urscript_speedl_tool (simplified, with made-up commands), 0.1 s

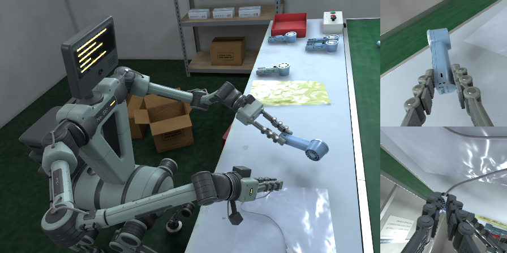R 130 662 595, 73 52 44, -63 24 74, 10. L 202 671 802, 68 40 -62, -71 13 -70, 28. Camera 745, -9 59 80, 99 15 0

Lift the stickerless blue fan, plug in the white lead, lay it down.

right: speedl(in_tool([-0.047, -0.001, -0.053, -0.10, 0.12, -0.71]), a=5)
right: rq_move(244)
left: speedl(in_tool([0.053, 0.052, 0.004, -0.32, -0.02, 0.24]), a=5)
left: rq_move(254)
